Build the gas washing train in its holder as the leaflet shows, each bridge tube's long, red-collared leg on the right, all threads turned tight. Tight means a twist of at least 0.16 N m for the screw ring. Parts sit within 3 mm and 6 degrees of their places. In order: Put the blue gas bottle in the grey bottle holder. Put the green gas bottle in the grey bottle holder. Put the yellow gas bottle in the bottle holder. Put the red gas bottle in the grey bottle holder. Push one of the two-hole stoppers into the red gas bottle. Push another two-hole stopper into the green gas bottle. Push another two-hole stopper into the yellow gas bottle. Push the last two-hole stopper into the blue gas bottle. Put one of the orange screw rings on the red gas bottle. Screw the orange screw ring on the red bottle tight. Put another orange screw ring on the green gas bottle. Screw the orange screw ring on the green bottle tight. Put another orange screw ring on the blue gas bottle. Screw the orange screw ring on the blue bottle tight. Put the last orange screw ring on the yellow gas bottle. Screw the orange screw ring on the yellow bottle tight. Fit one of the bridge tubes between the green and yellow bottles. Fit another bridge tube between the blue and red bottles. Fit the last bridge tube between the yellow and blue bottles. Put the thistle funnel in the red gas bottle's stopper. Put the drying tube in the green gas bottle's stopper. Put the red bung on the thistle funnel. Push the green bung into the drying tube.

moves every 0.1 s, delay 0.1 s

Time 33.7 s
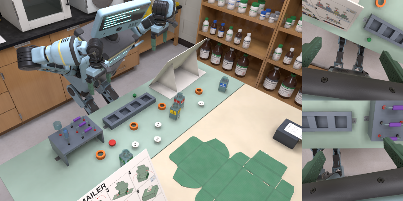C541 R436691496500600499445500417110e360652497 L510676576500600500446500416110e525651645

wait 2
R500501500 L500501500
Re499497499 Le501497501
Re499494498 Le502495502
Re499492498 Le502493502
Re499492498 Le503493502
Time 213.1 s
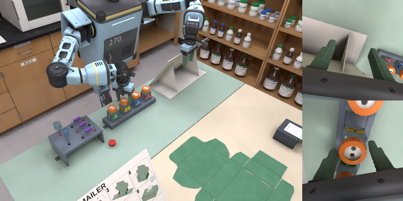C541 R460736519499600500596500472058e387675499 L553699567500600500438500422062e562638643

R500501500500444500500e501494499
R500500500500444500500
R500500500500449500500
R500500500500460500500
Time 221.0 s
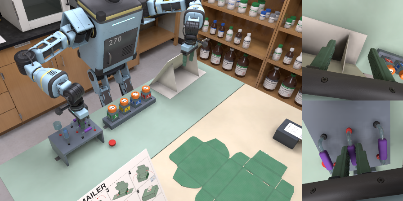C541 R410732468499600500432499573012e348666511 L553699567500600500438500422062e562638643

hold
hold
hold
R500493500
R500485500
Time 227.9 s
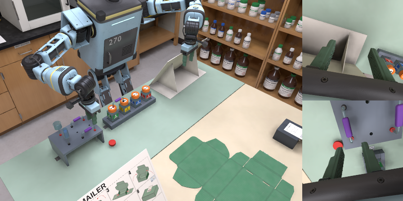C541 R424721464499600501431499573034e360668505 L553699567500600500438500422062e562638643

R495501491
hold
hold
R500504500
R498510500500501500500
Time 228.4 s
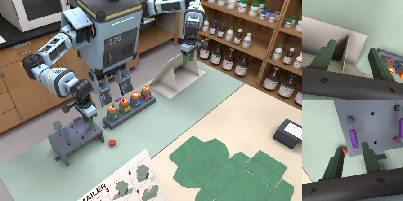C541 R422722461499600500431499572034e360668505 L553699567500600500438500422062e562638643

R497517501e498500501
R497521501e498501501
R499518500
R500513500
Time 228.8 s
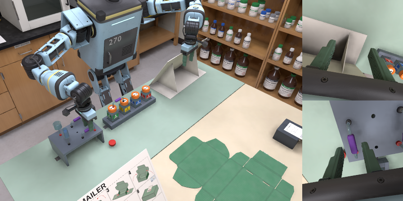C541 R421728461499600500432499573034e359668505 L553699567500600500438500422062e562638643

R500507500
R500503500
R500501500
hold
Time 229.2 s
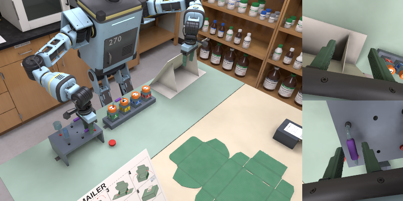C541 R420732461499600500432499573034e359669505 L553699567500600500438500422062e562638643

R500500500500500500466
hold
hold
hold
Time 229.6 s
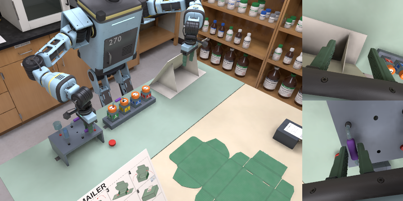C541 R420732461499600500432499573013e359670505 L553699567500600500438500422062e562638643

hold
hold
R500493500
R500485500
R500473500
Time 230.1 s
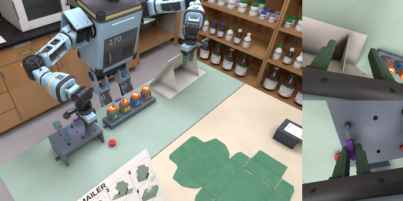C541 R420731461499600500432499573012e359669505 L553699567500600500438500422062e562638643

R500463500
R500457500
R500458501
R502461502500498501500
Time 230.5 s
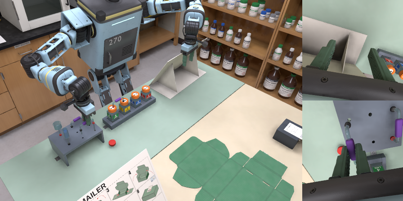C541 R420716461499600500432499573012e359666505 L553699567500600500438500422062e562638643

R504466505500494501500
R510476513500485500500
R516484521500476500500
R522489528500467500500e507496496
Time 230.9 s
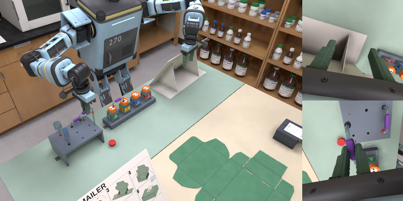C541 R423702464499600500424499565012e360663504 L553699567500600500438500422062e562638643

R527488534500461500500
R529487537501458500500
R530487538501457500500
R529488537501457500500
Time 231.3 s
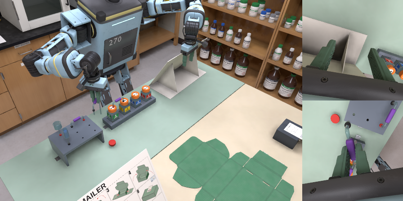C541 R433697478499600500401499516012e364662502 L553699567500600500438500422062e563639643

R529488537501458500500e523497492
R529489537500457500500e524490493
R530491538500457500500e525486493
R530495538501457500500e527488493
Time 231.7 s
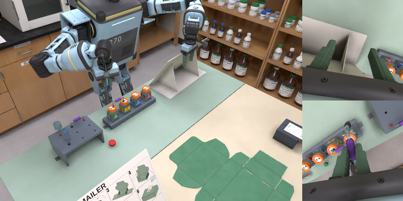C541 R446692494499600500412499453012e374661499 L553699567500600500438500422062e562638643

R529499537501457501500e529489494
R529499537501457500500e531489496
R529499537501457500500e534493497
R528502537501458500500e536496498
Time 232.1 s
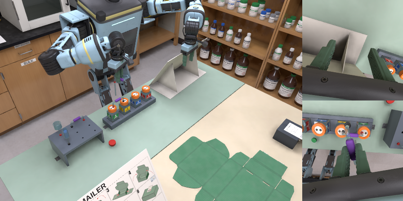C541 R459690510499600500458499409012e387655497 L553699567500600500438500422062e562638643

R529504537500457500500e537492499
R530504537500457499500e538493501
R529505536501458500500e540499503
R526504533501462500500e538502505
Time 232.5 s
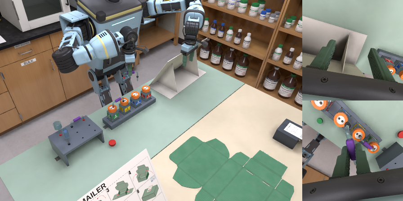C541 R471691526499600500521500402012e403653497 L553699567500600500438500422062e562639643

R522506528501468500500e532504506
R515513520501477499500e521507505
R510520512500485499500
R504521505500493500500
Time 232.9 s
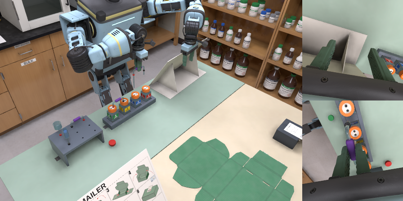C541 R481695539499600500564501423012e417654500 L553699567500600500438500422062e562638643

R501517501500498500500
R500509500
hold
hold
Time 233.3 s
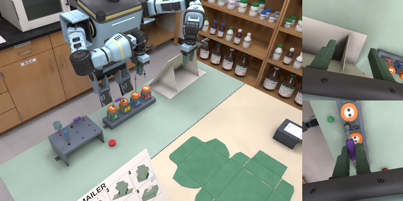C541 R482702540499600500569501427012e418658500 L553699567500600500438500422062e562638643

R502506501
R503511501500501500500
R503513501
R501513501
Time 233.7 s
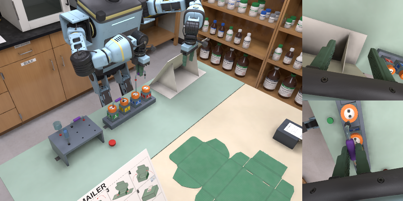C541 R482704540499600500568501427012e419660500 L553699567500600500438500422062e562638643

R500519501500500499500
R500524500
R500527500
R500527500
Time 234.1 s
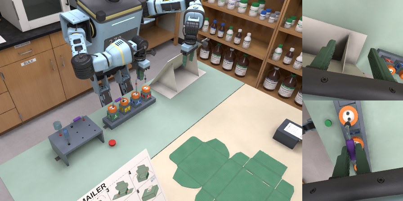C541 R483712540500600500568500427012e418664500 L553699567500600500438500422062e562638643

R500523500
R500519500
R500516500
R500515500
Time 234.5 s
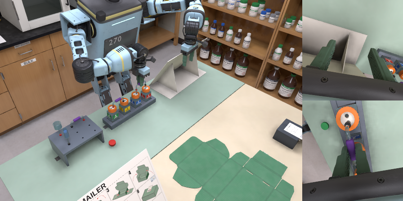C541 R483722540500600500568500427012e418670501 L553699567500600500438500422062e562638643

R501513500
R501510500
R500505500
hold
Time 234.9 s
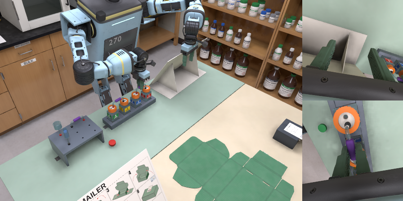C541 R483728540500600499568500427012e417673501 L553699567500600500438500422062e562638643

R500501501
R500501501501500500500
R500501501501500500516
hold
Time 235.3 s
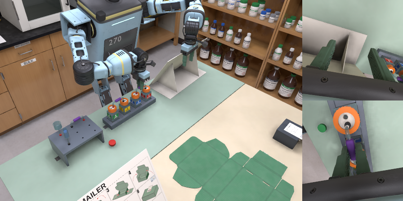C541 R483728540499600499568500427012e417673501 L553699567500600500438500422062e562638643

hold
hold
hold
hold
R500493500
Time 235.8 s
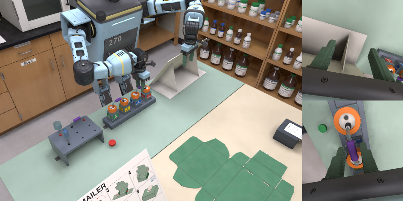C541 R483729540499600500568500427028e417673501 L553699567500600500438500422062e562638643

R500485499e500489498
R496477496
R489475492500500500506
R477482482
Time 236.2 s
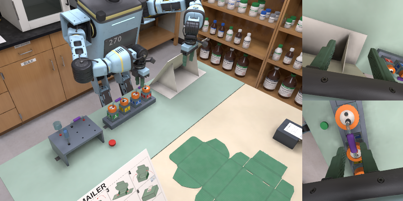C541 R482721539500600500568500427029e417669500 L553699567500600500438500422062e562638643

R465493473
R454498465
R450499462
R449499460e434492504
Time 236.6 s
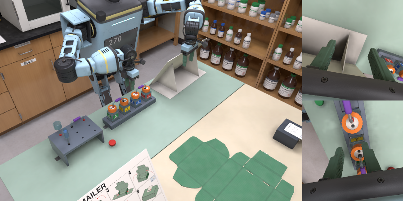C541 R466718527500600500568500427034e399666497 L553699567500600500438500422062e562638643

R449500460e436490510
R448501460
R448502460
R448505459499500501500
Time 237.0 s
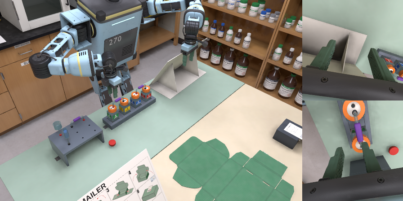C541 R443718509500600500568500427034e370663501 L553699567500600500438500422062e562638643

R449505460
R449506460
R450505460
R454505464
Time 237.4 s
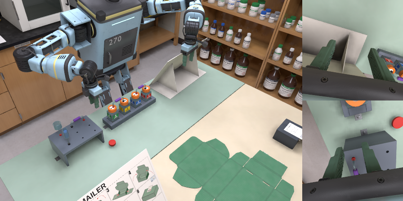C541 R421720492499600500568500427034e349661510 L553699567500600500438500422062e562638643

R461504469
R472503477
R483502486
R492501494
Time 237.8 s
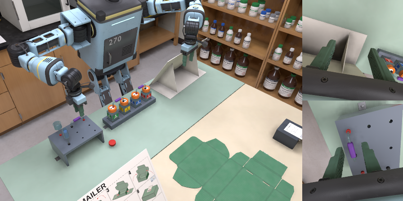C541 R406721480500600500568500427034e340659517 L553699567500600500438500422062e562638643

hold
hold
hold
R500505501
R499511501
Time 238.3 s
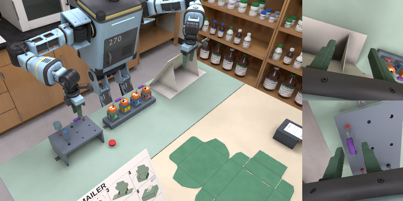C541 R405722479499600500568500427034e340658518 L553699567500600500438500422062e562638643

R497518501
R497522501
R498520501
R500514500
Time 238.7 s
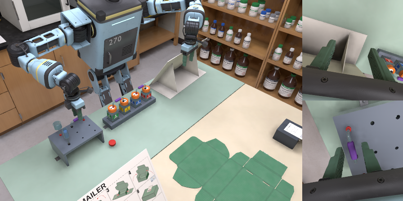C541 R404729479499600500568500427034e340659518 L553699567500600500438500422062e562638643

R501507500
R501503500
hold
hold
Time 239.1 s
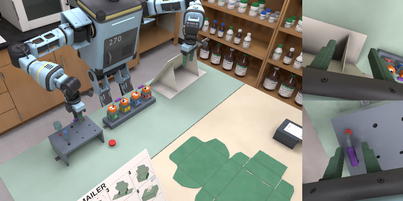C541 R404732479499600499568500427034e340660517 L553699567500600500438500422062e562638643

R500500500501500500466
hold
R500500500
hold
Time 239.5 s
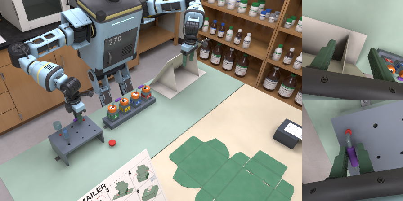C541 R404733479499600500568501427013e340660517 L553699567500600500438500422062e562638643

hold
hold
R500493500
R500485500
R500473500
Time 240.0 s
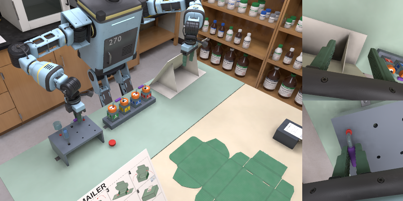C541 R404732479499600500568501427012e340659517 L553699567500600500438500422062e562638643

R499464500
R499458500
R500458499
R503461498500501500500
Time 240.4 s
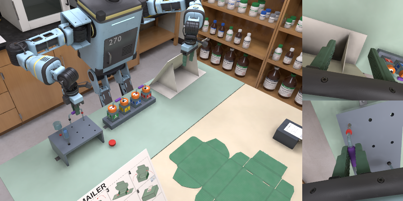C541 R404717479499600500568501427012e339658519 L553699567500600500438500422062e562638643

R507466496500504500500
R517478491500510501500
R528489485500517501500
R541495479499524500500e538502472
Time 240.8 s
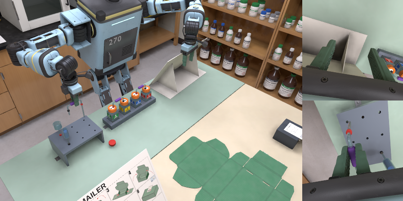C541 R407703478499600500562501422012e342657515 L553699567500600500438500422062e562638643

R551496474499530500500e547500470
R556495472499533500500e554500471
R557497473500536500500e557501475
R556497478499539500500e557499480
